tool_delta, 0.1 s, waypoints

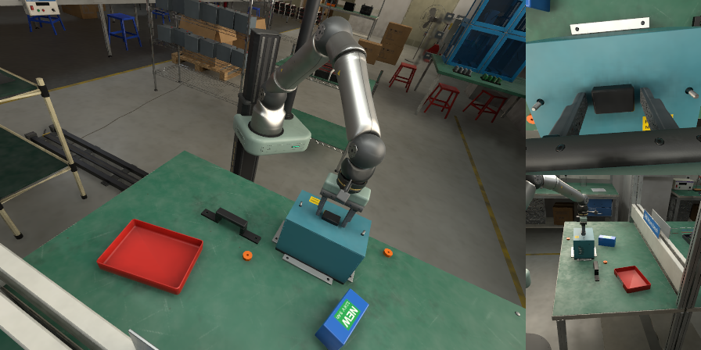R 283 500 471, 0 100 0, -90 0 44, 64. Base. Camera 662, 11 63 77, 98 -17 0

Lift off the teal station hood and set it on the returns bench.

R499500499500500500444 B500500500
